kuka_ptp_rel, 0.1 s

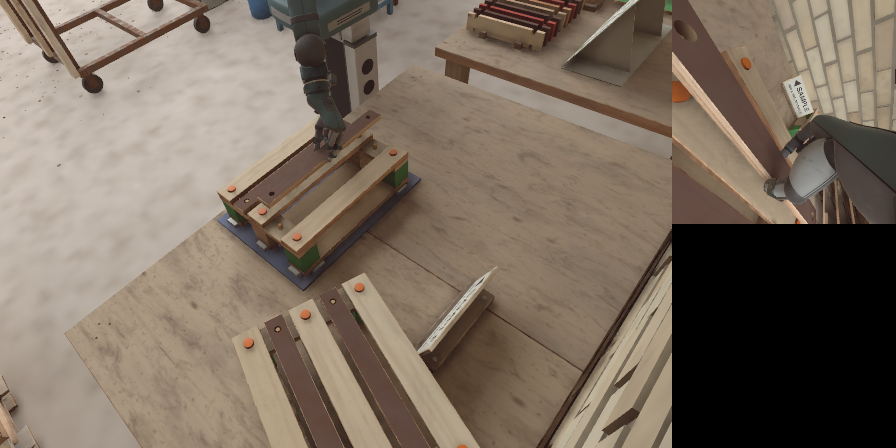R joints -56 47 85 2 -41, 459 577 1011, 47 -1 -88, 3 100 0, 21, tips 15 21 124, 15 71 125, 7 45 63. Torso joints 729. Base. Camera 916 1273 1738, -35 -53 -77, -75 66 -12

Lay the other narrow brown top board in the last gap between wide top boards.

PTP_REL {A1 -0.01, A2 0.47, A3 -0.74, A4 0.26, A5 0.01}
GRIP(6.0)
